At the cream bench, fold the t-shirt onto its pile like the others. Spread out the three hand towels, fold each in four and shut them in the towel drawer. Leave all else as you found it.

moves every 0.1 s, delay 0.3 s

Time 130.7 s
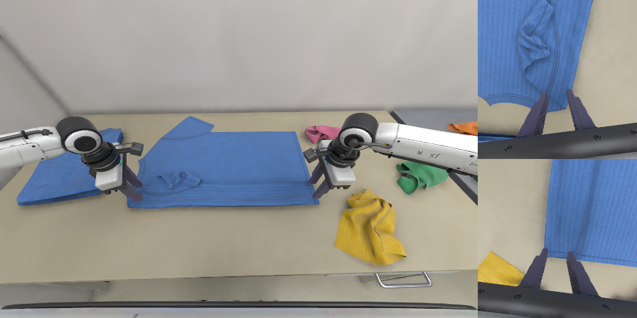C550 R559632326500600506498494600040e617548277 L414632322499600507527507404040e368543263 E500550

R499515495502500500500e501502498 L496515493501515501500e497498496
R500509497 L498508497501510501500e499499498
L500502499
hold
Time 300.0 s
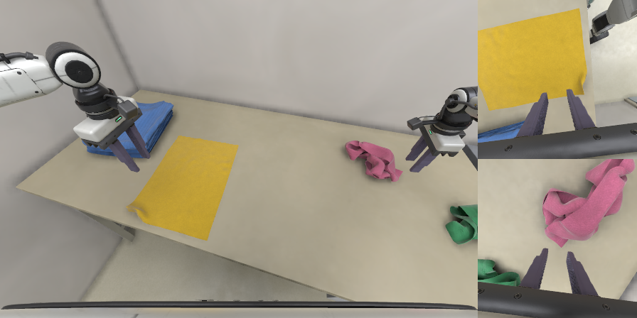C550 R652628351521598500529493595039e613542283 L426601331500600500472500404040e376533276 E500550

R500501501500501500500
R500506501502506502500
R500513501503511504500
R500515501503513505500
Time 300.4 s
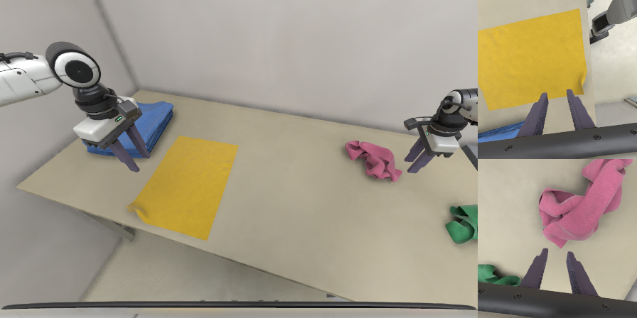C550 R652628351522598500531493595039e612542283 L426601332500600500472500404040e376533276 E500550

R500515501503512504500
R499515501502507502500
R498515501
R498514501
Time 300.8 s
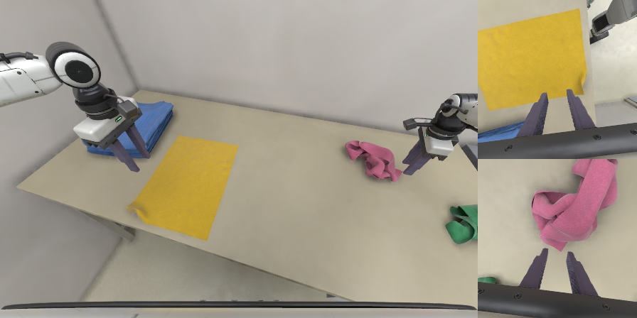C550 R652634351516599501546492588039e608548286 L426601331500600500472500404040e376533276 E500550

R498512501e482516510
R498510500e485513508
R499508499e493507503
R500504500
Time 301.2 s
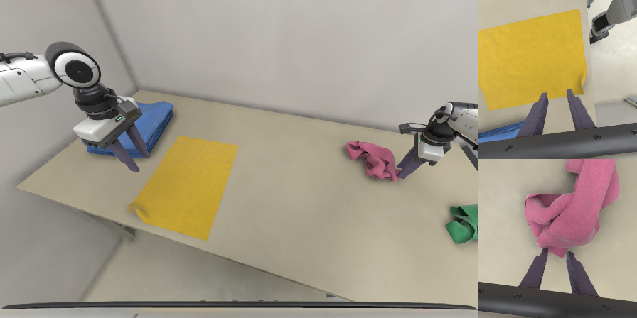C550 R652640352515599501549491586039e602555290 L426601332500600500472500404040e376533276 E500550

hold
hold
hold
R500502500500500500490
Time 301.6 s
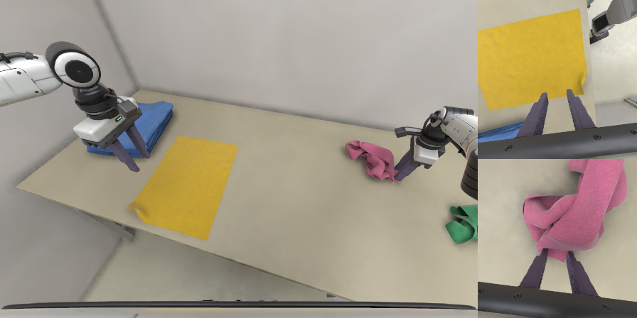C550 R651642352515599502549491586039e600556291 L426601332500600500472500404040e376533276 E500550

R500502500500500500490
R500502500500500500490
hold
R501501501500500500503
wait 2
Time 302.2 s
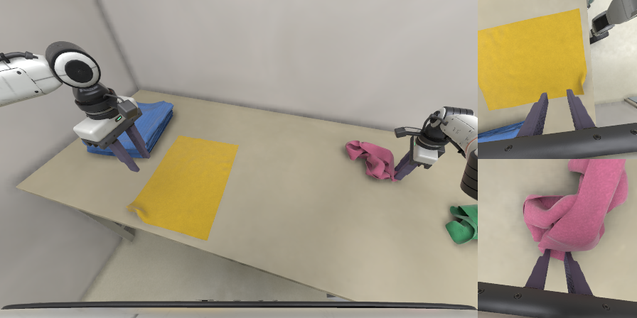C550 R651642352515599501549491586029e600556291 L426601332500600500472500404040e376533276 E500550

hold
R500501500
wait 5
R500502500500500500490
R500502499500500500490e505500495
R500502499500500500490e508501494
R501501500500500500490
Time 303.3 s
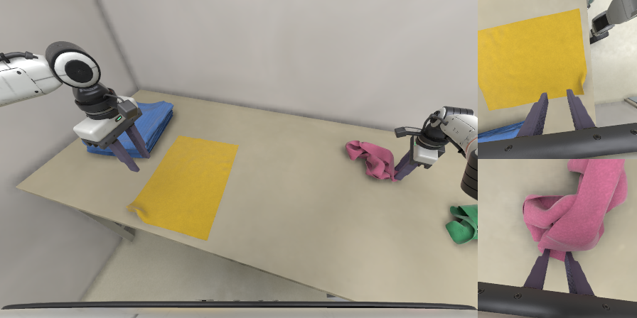C550 R651642352515599502549491586032e600556291 L426601332500600500472500404040e376533276 E500550

R501501500
hold
R501501500500500499492
hold
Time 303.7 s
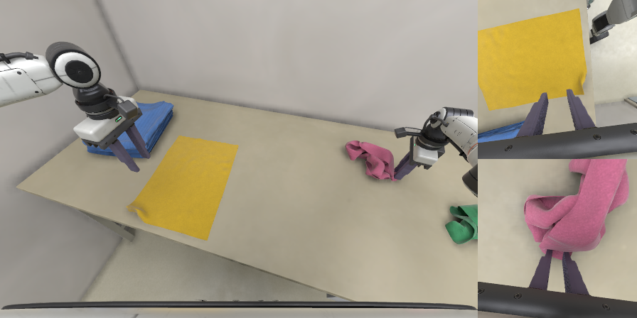C550 R651642351514599501549492587022e602556289 L426601332500600500472500404040e376533276 E500550

R501501500500500500503
hold
R500501501
hold
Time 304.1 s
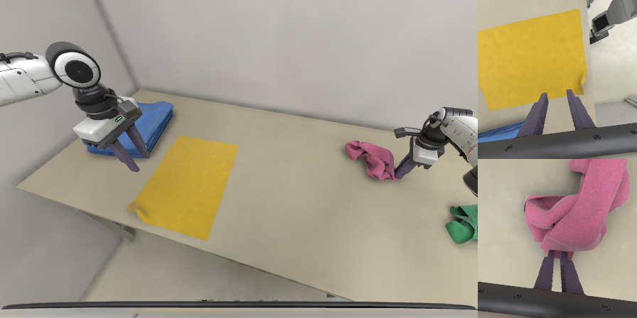C550 R651642351515599501549492587013e602556289 L426601332500600500472500404040e376533276 E500550

Re501502497
hold
R500501500500500500492
hold
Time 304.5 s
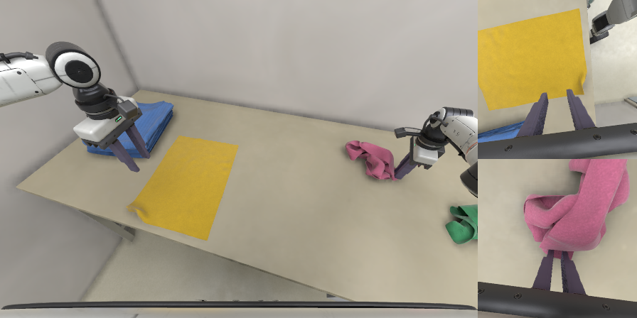C550 R651642351515599501549492587016e602557289 L426601332500600500472500404040e376533276 E500550

hold
hold
hold
R500500500500500500495
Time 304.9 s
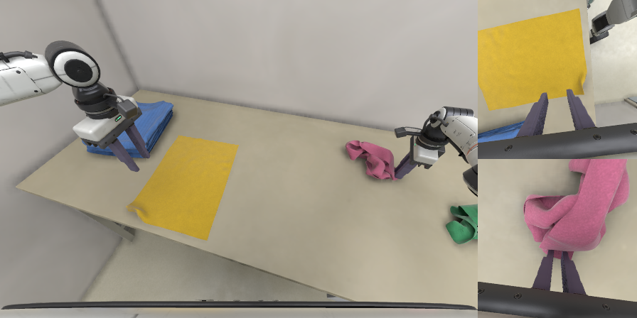C550 R651642351515599501549492587015e602557289 L426601332500600500472500404040e376532276 E500550

hold
hold
R501500500
hold
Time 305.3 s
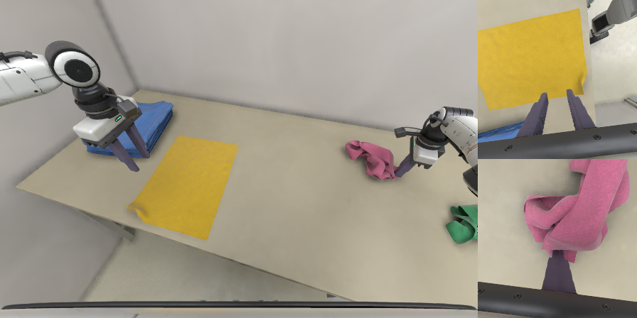C550 R651642351515599501549492587000e602557289 L426601332500600500472500404040e376532276 E500550

hold
hold
hold
hold
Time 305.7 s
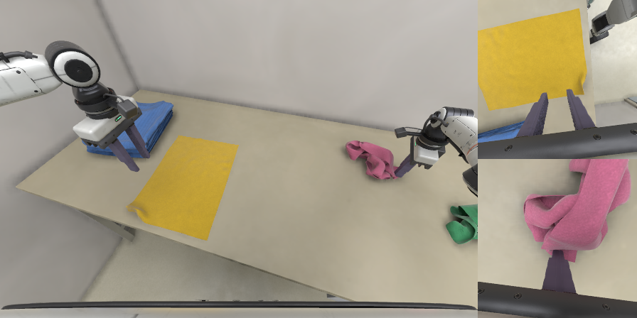C550 R651642351515599501549492587000e602557289 L426601332500600500472500404040e376532276 E500550

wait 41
R502490497
R504480494
R503477492501499501500
R499478493501498502500
R497478490501497502500
R495479488501497502500
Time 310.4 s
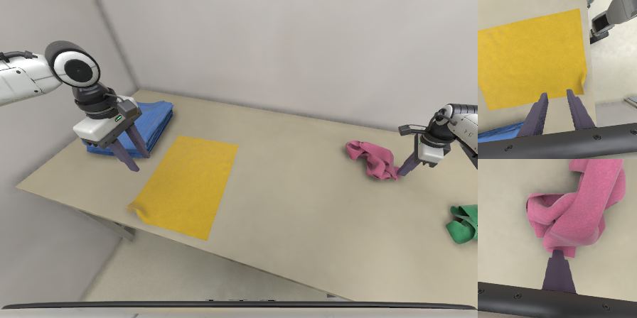C550 R652635349515599502549491587000e612555281 L426601332500600500472500404040e375532276 E500550

R494480486501497502500
R493482487501497503500
R495489491
R498497497500499501500
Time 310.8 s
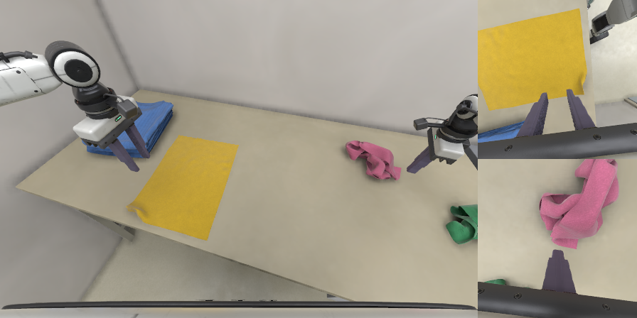C550 R650626344512599504545491589000e622551269 L426601332500600500472500404040e376532276 E500550

hold
hold
R500500500
R502500498 B500500502
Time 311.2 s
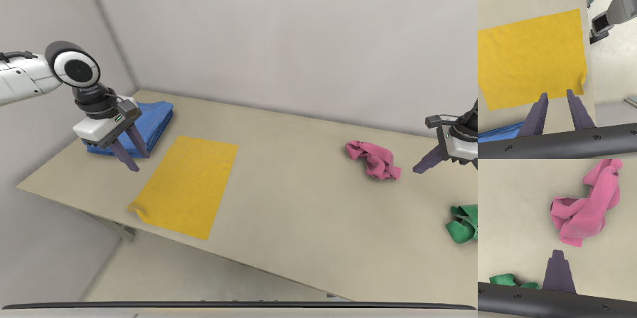C550 R649623342510599505543491590000e624549266 L426601331500600500472500404040e376532276 E500550

R503500497500501500500 L498500499 B500500505
R503500496 L496500498500499500500 B500500508
R504499495500501500500 L495500497 B500500511
R507499492500502500500 L495500496500499500500 B500500514
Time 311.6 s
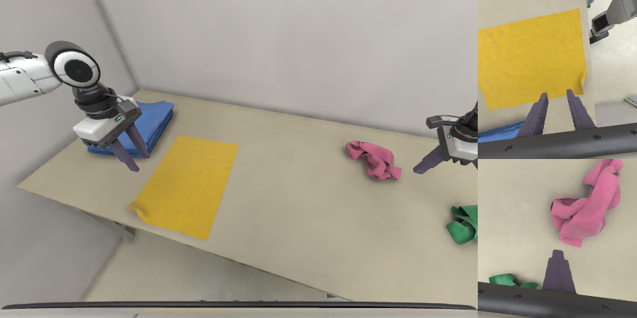C550 R649623341510599505544491589000e625549265 L426601331500600500472500404040e375532275 E500550

R509500489500502500500 L495500496500498500500 B500500516
R510500487500502500500 L495500497 B500500518
R512500484500503500500 L496500498500499500500 B500500520
R513501482500503500500 L496500498 B500500521
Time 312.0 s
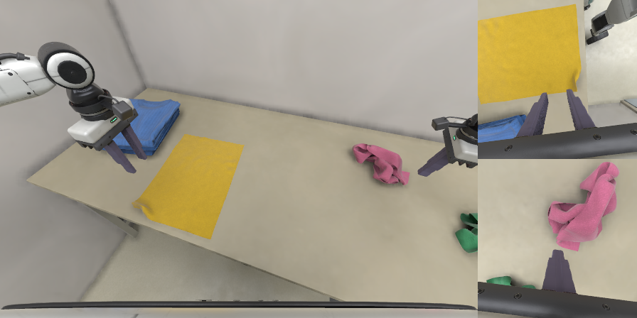C550 R652623338510599505546491588000e626549262 L423601330500600500474500403040e374533273 E500550

R514500480500503500500 L497500498500499500500 B500500522
R515500479500504500500 B500500522
R515500478500504500500 B500500521
R515500477500504500500 B500500520
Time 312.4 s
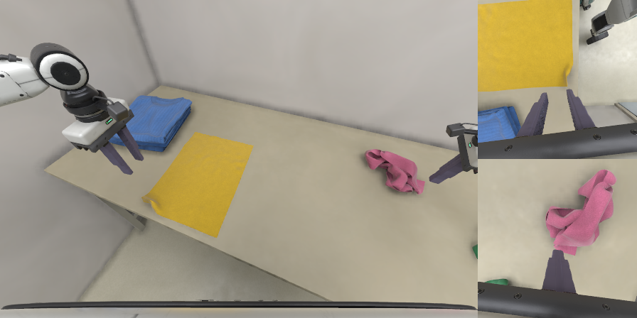C550 R659623329511599504551491586000e630547254 L422601329500600500476500403040e373533273 E500550

R515500477500504500500 L501500500 B500500518
R513499478500504500500 L502500501500501500500 B500500516
R512500480500504500500 L504500502 B500500514
R510500482499503500500 L504500503500501500500 B500500511
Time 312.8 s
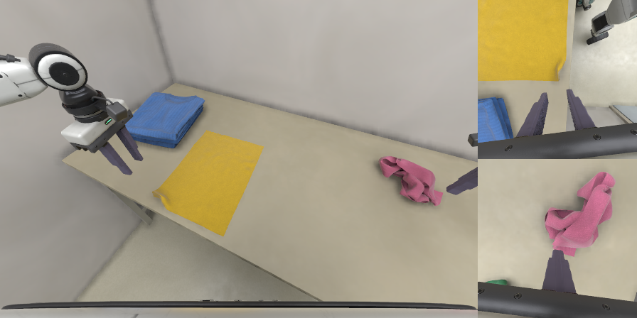C550 R666623319511599503556491582000e633545247 L422601329500600500476500403040e373533273 E500550

R509500484499502500500 L504500503500501500500 B500500508
R507500487500502500500 L505500503500501500500 B500500505
R505500490 L506500503500502500500
R505500492500502500500 L506500504
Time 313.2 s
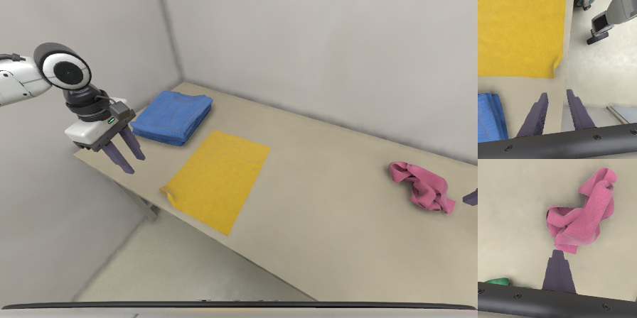C550 R670623312511599502559491580000e634542242 L423601330500600500474500403040e374533273 E500550

R504501494 L504500503
R502501496
hold
L500500500
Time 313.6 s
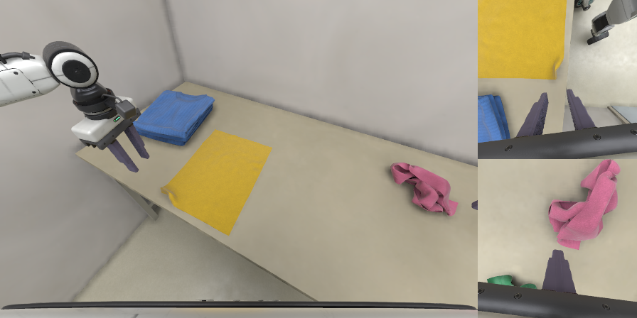C550 R672623308511599502561491579000e634541239 L426601331500600500472500404040e375533275 E500550

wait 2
R506507506498500501520
R512515512495499502540
R513518515494498502500
R512516513494499501500
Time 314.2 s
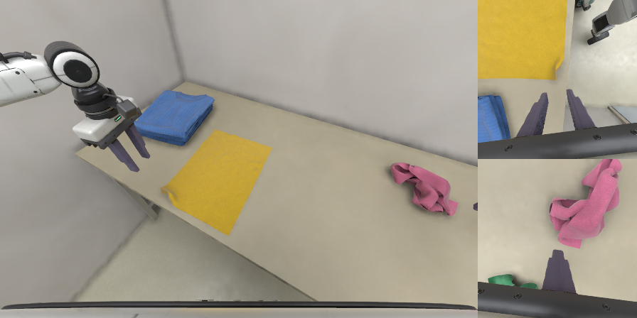C550 R672623308511599502561491579000e634542241 L426601331500600500473500404040e375533276 E500550

R507509507
hold
hold
hold
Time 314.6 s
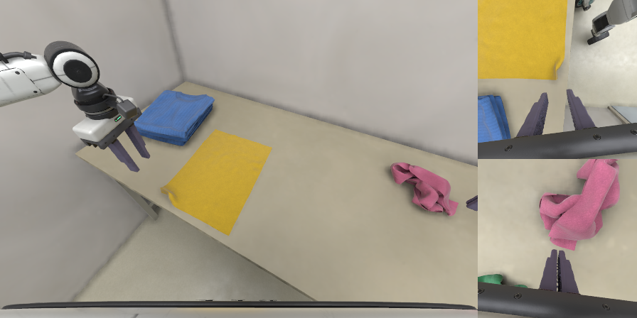C550 R677631313508599494560500580036e628550258 L426601331500600500472500404040e375533275 E500550

hold
hold
R499508503502502503500
R497516506504504506500
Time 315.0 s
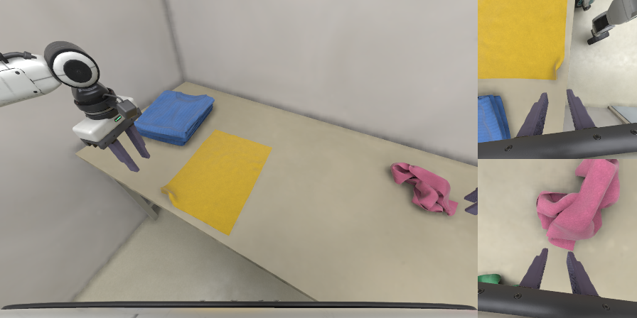C550 R678631313509599494560500580040e628550258 L426601331500600500473500404040e375533275 E500550

R496518507505504506500
R496515504504504504500
R497512502
R498511502
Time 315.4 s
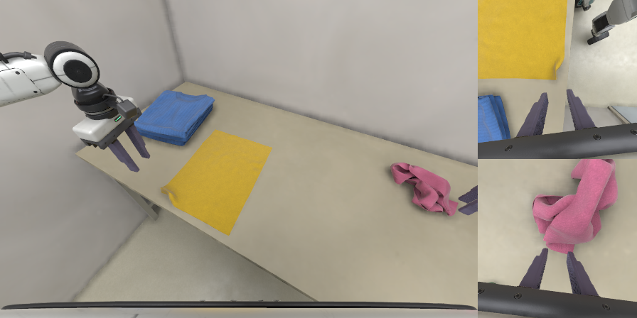C550 R677636315502600498564500577040e625553263 L426601331500600500473500404040e375533275 E500550

R498510502
R499508501
R500506500
R500506500
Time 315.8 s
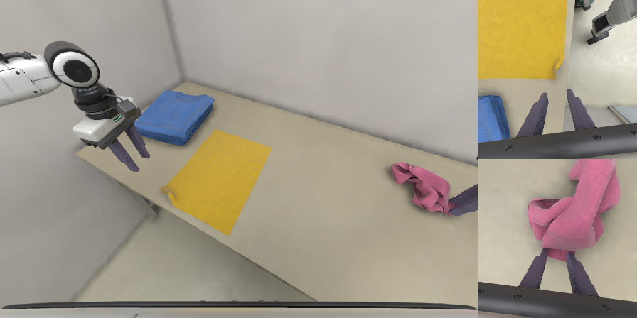C550 R675641316500600500565500576040e623555265 L426601331500600500473500404040e375533275 E500550

hold
hold
hold
R500503499500500500492
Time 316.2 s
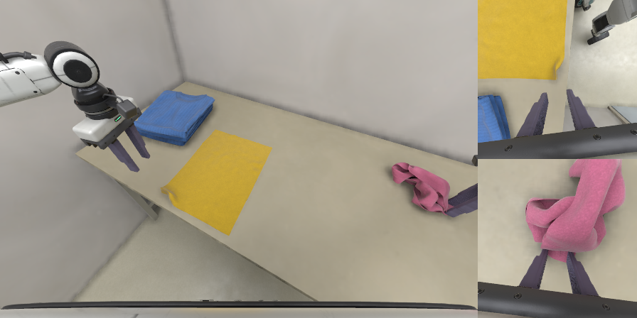C550 R676643317500600500565500576040e622556267 L426601331500600500473500404040e376533276 E500550

R499503499500500500490
R499503498499500500490
R499502498500500500490
R499502498500500500490
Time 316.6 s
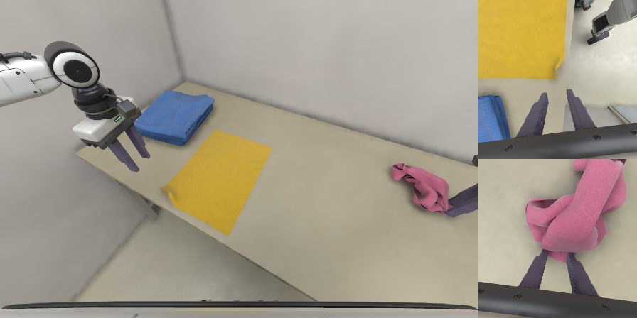C550 R675643316500600500565500576030e623556266 L426601331500600500473500404040e376533276 E500550

R499503498500500500490
R499503498500500499490
R499502498500500499494
R499503498499500500495
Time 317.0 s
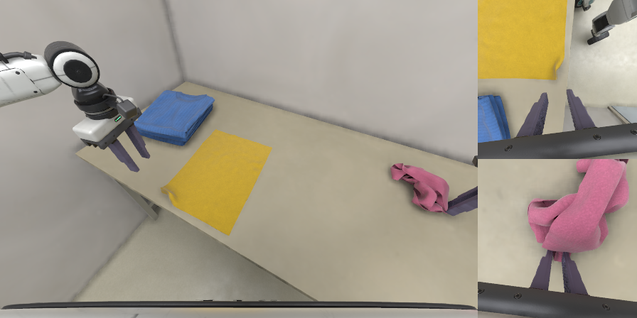C550 R675643316499600500565500576012e624556264 L426601331500600500473500404040e376533276 E500550

R499503499
hold
hold
R501486495
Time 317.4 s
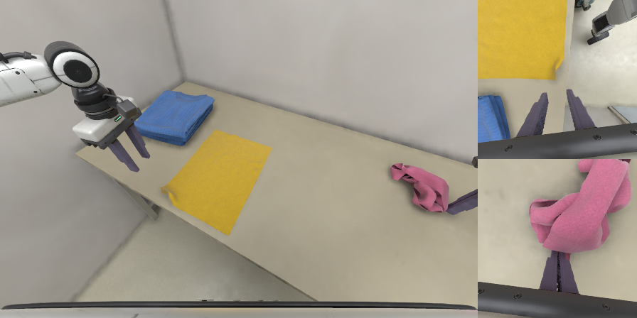C550 R674643315500600500565500576003e625556261 L426601331500600500473500404040e376533276 E500550

R503470491
R501462491501499500500
R495462493502499499500
R491462493502499499500
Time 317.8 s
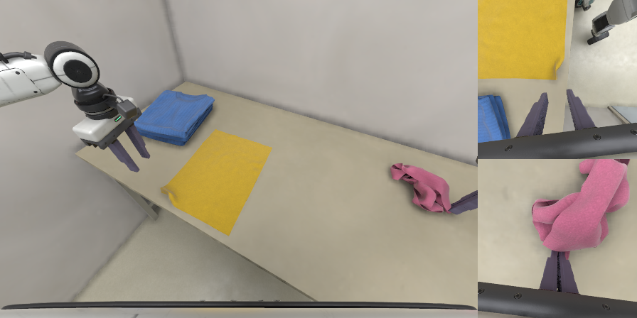C550 R675636313500600500565500576003e628552256 L426601331500600500473500404040e375533275 E500550

R489463493502499499500
R487464493502499499500
R485464493502499499500
R484464494502499499500
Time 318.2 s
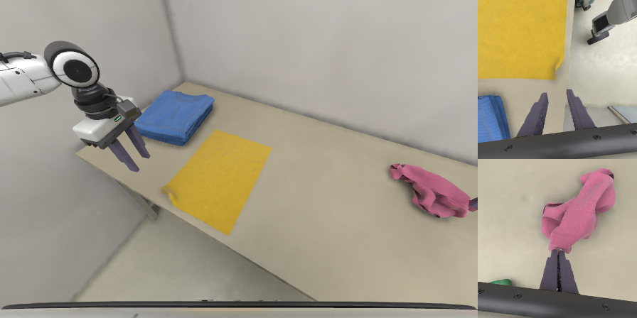C550 R671617310503600503564496577003e634543243 L426601331500600500473500404040e375533276 E500550

R483465494502499499500
R483466494502499499500
R483467494502499498500
R482467495502499498500
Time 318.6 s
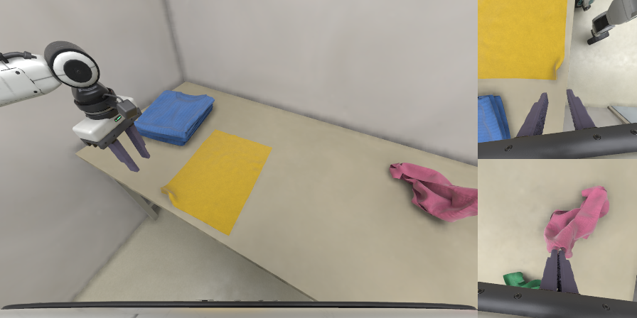C550 R663601307506600507563491578003e635536232 L426601331500600500473500404040e375533276 E500550

R481467496502498499500
R480467497502498499500
R479468497503499499500
R478468498503499499500
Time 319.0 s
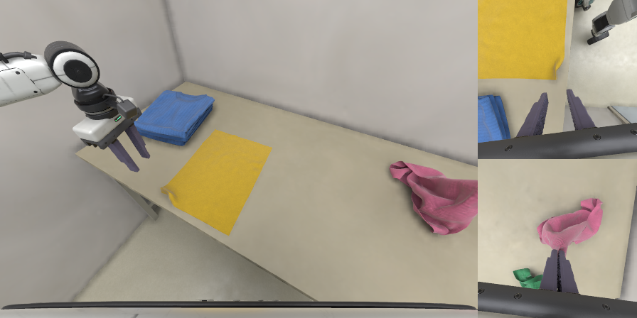C550 R656588305508599510561487578003e635531225 L426601331500600500472500404040e375533276 E500550

R476468498502499499500
R475469498502499499500
R475470499502499499500
R475470499502498499500
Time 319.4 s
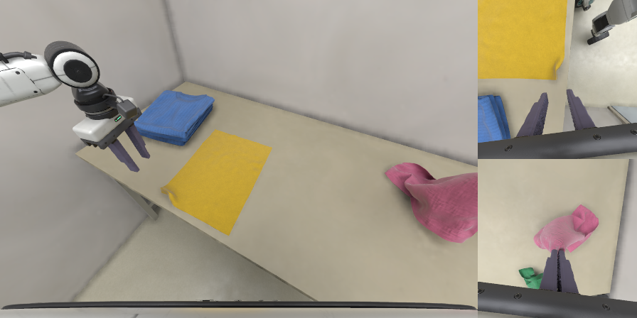C550 R646574303511598514559482579003e635530222 L426601331500600500472500404040e375533276 E500550

R475472499502498499500
R482481499501499499500
R490490500501500499500
R493493500
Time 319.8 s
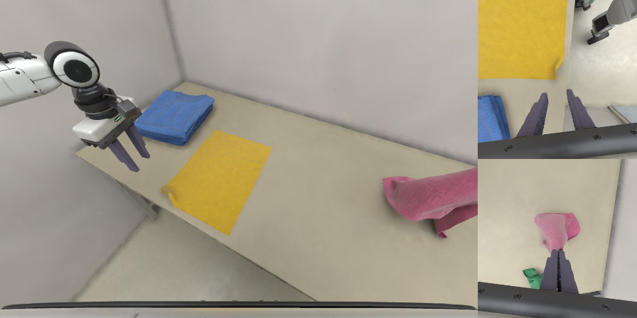C550 R634559303513597519556477579003e635531225 L426601331500600500473500404040e375533276 E500550

R493493500
R493493500
R494493500501499500500
R494494500e499498501
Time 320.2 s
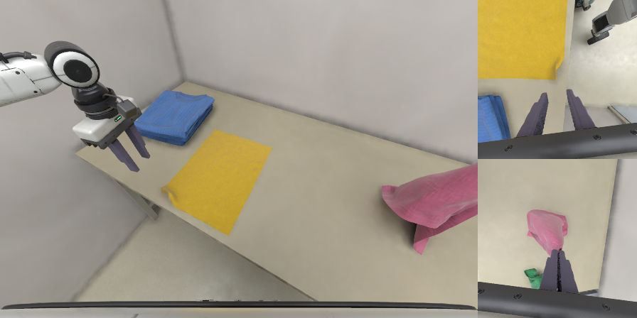C550 R631556302514597519556476579003e635532228 L426601331500600500472500404040e375533276 E500550

R493493500e499499503
R491492500501500499500
R490490500
R489489499501499499500e497478493
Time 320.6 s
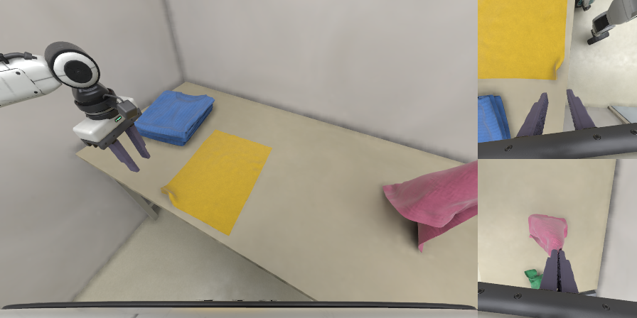C550 R628554302514597520556475579003e635532230 L426601331500600500473500404040e375533276 E500550

R488489500e496470488
R483481501501498498500e494461486
R472474503503497497500e489447484
R468475501503498498500e485450484
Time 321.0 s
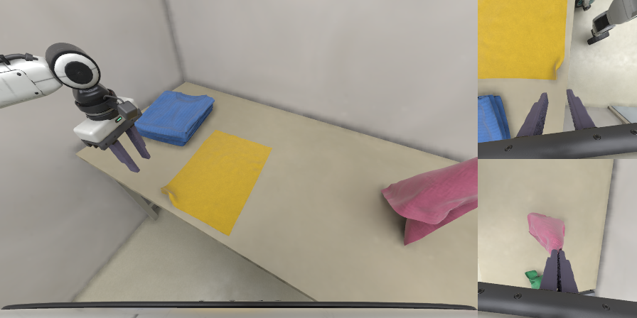C550 R625550301515596522556474579003e634527228 L426601331500600500473500404040e375533275 E500550

R469476501504499499500e483458487
R469477501504498499500e484466492
R468478501504498499500
R467478501504498499500
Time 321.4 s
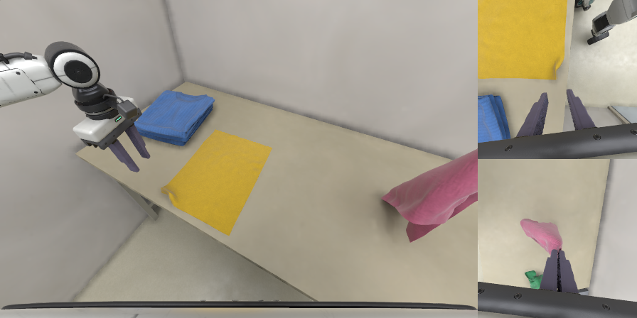C550 R612539302518595526552468579003e628505221 L426601331500600500473500404040e375533276 E500550

R466479501504498498500
R466480501504498498500
R465481502503498499500
R469484502503499499500e485482506
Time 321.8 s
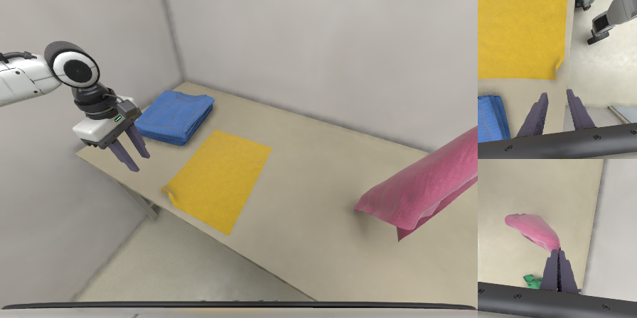C550 R596529303521592533548461578003e621492220 L426601331500600500473500404040e375533276 E500550

R483491501
hold
hold
hold
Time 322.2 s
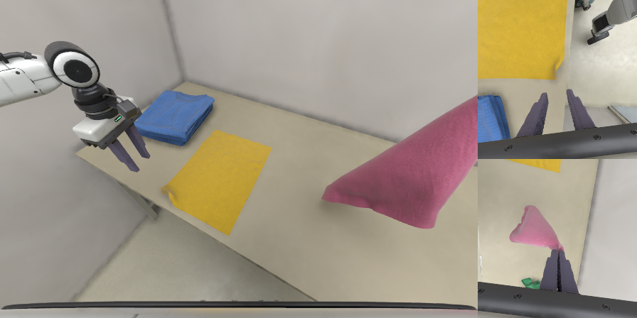C550 R585523303522591536547458578003e614484222 L426601331500600500472500404040e376533276 E500550

hold
hold
R500500500500499500500
R499500501 B500500499
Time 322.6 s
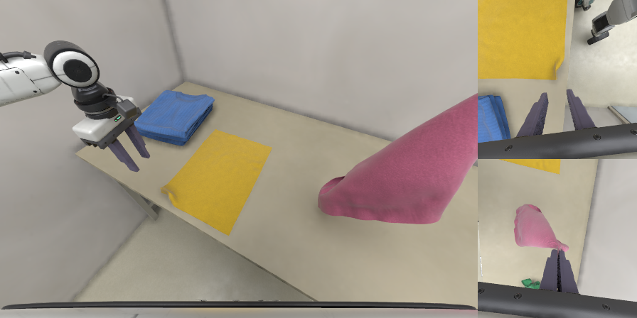C550 R585523303522591536547458578003e614484222 L426601331500600500473500404040e375533276 E500550

L501500501 B500500497
R499499502 L502500502500501500500 B500500495
R499499502 L504500502 B500500493
R497500503500499500500 L504500502 B500500491
